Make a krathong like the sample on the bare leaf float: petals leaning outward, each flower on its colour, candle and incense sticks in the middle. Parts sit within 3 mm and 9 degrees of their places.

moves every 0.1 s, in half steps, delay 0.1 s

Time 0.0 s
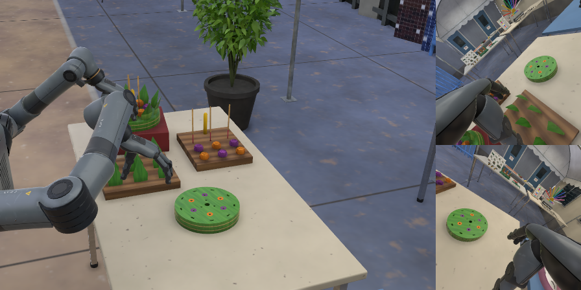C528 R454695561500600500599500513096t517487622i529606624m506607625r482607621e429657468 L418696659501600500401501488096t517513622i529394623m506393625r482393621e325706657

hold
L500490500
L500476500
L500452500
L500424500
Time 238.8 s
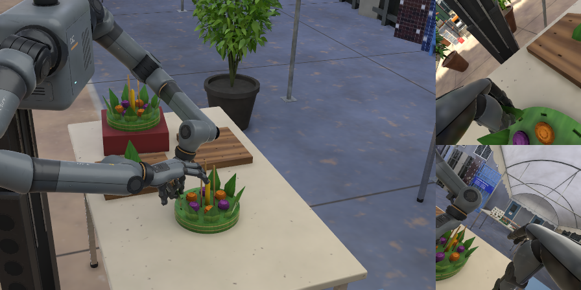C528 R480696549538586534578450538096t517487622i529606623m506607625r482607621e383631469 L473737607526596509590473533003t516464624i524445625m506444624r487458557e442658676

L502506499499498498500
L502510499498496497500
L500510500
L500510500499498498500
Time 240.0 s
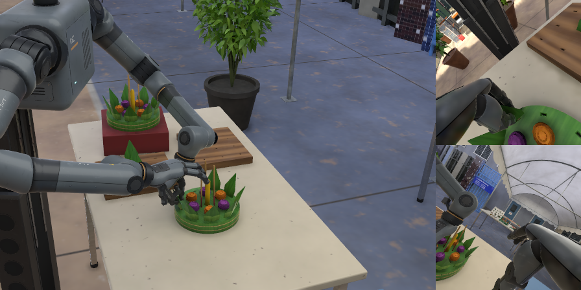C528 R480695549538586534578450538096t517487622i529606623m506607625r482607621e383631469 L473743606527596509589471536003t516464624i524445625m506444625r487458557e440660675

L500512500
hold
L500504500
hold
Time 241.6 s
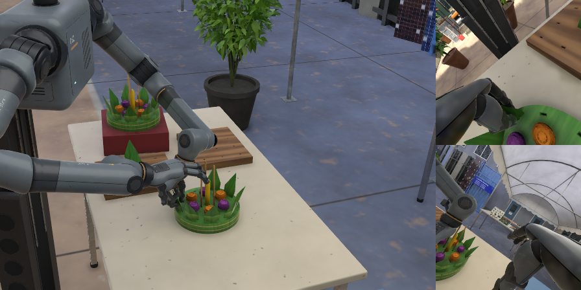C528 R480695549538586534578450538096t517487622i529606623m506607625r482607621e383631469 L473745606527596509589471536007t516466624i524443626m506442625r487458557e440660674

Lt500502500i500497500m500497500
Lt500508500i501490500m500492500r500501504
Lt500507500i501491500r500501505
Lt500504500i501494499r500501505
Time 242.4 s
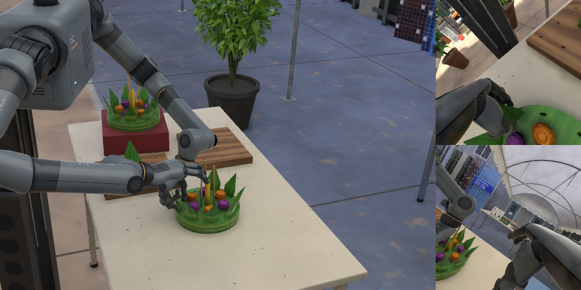C528 R480696549538586534578450538096t517487622i529606623m506607625r482607621e383631469 L473745606527596509589471536023t516473624i525434624m506434625r487460566e440660674

L494482499
L489462498
L483438497
L481432497
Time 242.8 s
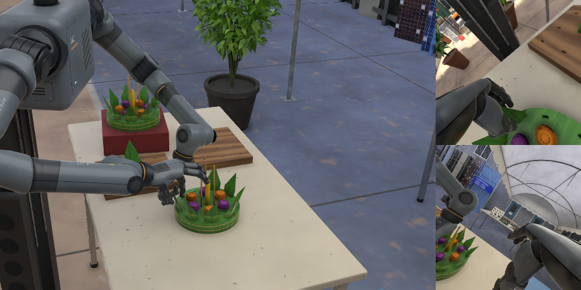C528 R480696549538586534578450538096t517487622i529606623m506607625r482607621e383631469 L471737606528596508589471536023t516473624i525434624m506434625r487460566e440658678

L481444501
L477462516501502502500t501502500i500498500m500498500
L471476539501508502500
L462486568500522503500
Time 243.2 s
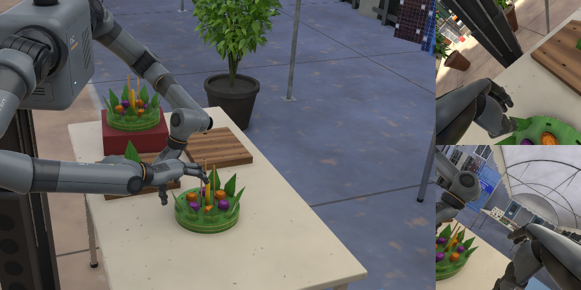C528 R480696549538586534578450538096t517487622i529606623m506607625r482607621e383631469 L466727610528596508590471533025t517474624i525432624m506432625r487460566e439655685

L453492589501538504500
L446496601501552504500
L442498606502562506500
L445500609502568506500
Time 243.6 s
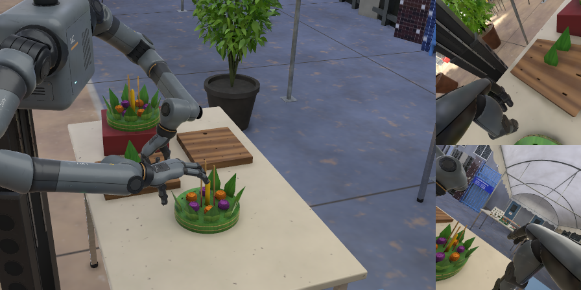C528 R480695549538586534578450538096t517487622i529606623m506607625r482607621e383631469 L455726630526597498597474499027t517475624i525432624m506432625r487460566e432645699

L446502608503568508500
L446502608505568507500
L446502608503568505500
L445502609503568505500
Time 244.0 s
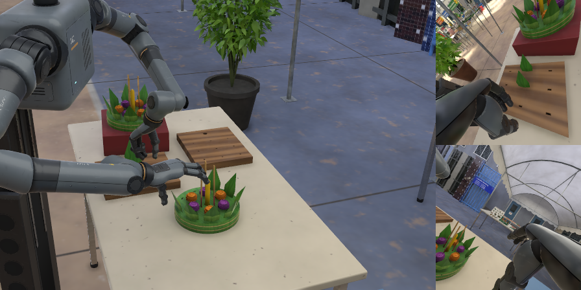C528 R480696549538586534578450538096t517487622i529606623m506607625r482607621e383631469 L443726653519598488584478451027t517475624i525432624m506432625r487460566e425631711

L445502609506568505500
L447502605508566504500
L448502604507564503500
L450502596504552502500
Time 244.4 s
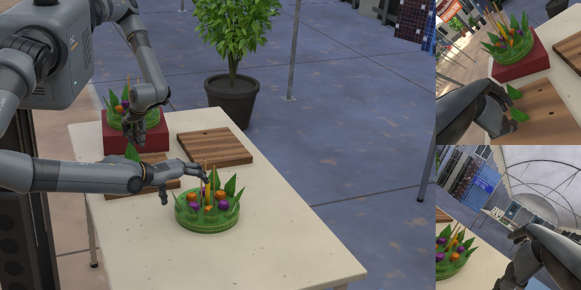C528 R480695549538586534578450538096t517487622i529606623m506607625r482607621e383631469 L432727674510598486555482418027t517475624i525432624m506432625r487460567e418619716

L456502584503536500500
L467502567503520500500
L476502546503508500500
L488500525
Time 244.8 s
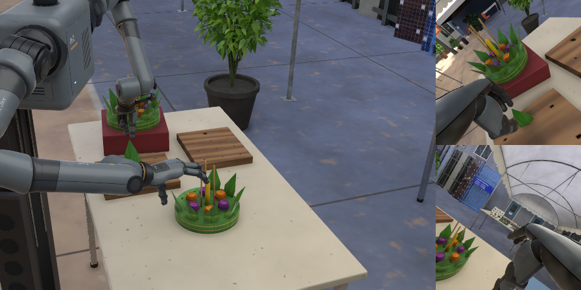C528 R480695549539586534578450538096t517487622i529606623m506607625r482607621e383631469 L423727692506599486534485407027t517475624i525432624m506432625r487460567e410605719

hold
L498500501500500500500
hold
L500500500
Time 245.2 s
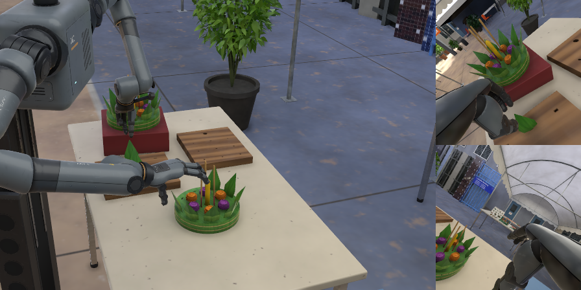C528 R480696549538586534578450538096t517487622i529606623m506607625r482607621e383631469 L423727693506599486534485407027t517475624i525432624m506432625r487460567e410604719

L502506499
L500516497
L501532494501500502500
L503550491
